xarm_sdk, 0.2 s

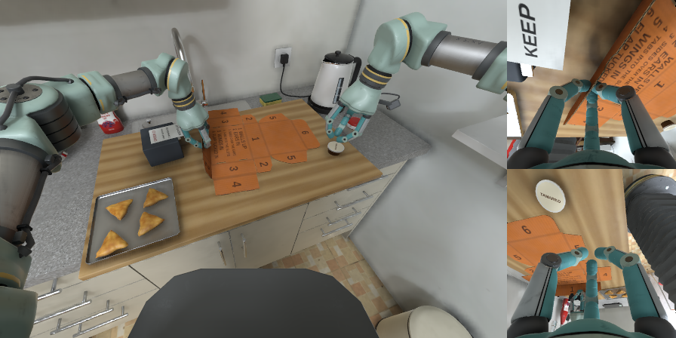R 569 -235 172, 0 23 -97, -86 49 11, 12, tips 0 -14 147, 12 7 146, -12 7 147. L 634 163 82, 4 -17 -99, 94 -32 9, 0, tips 0 6 146, 8 -4 147, -6 -2 146. Base. Head 0 47. Camera 107 -1 528, 68 0 -73, 0 -100 0
right.set_servo_cartesian([568.9, -234.9, 171.6, 173.4, 11.3, -120.9])
right.set_gripper_position(74)
right.move_thumb(0.0, -14.5, 146.6)
right.move_index(12.1, 7.2, 146.4)
right.move_middle(-11.8, 7.4, 146.6)
left.set_servo_cartesian([634.2, 162.5, 81.8, 174.9, 8.3, 70.8])
left.set_gripper_position(0)
left.move_thumb(0.0, 6.5, 145.5)
left.move_index(7.6, -4.5, 146.6)
left.move_middle(-6.0, -2.2, 145.6)
base.move(0.0, 0.0, 0.0)
head.move(0.0, 46.9)

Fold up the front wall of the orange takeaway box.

right.set_servo_cartesian([568.5, -234.7, 171.2, 173.4, 11.3, -120.7])
right.set_gripper_position(73)
right.move_thumb(0.0, -14.3, 146.6)
right.move_index(12.4, 7.5, 146.2)
right.move_middle(-11.9, 7.6, 146.9)
left.set_servo_cartesian([633.1, 162.0, 81.6, 174.9, 8.3, 71.3])
left.set_gripper_position(128)
left.move_thumb(0.0, -12.3, 133.7)
left.move_index(-18.9, 11.3, 125.5)
left.move_middle(18.9, 11.4, 125.8)
base.move(-0.1, 0.0, 0.0)
head.move(-0.2, 46.9)
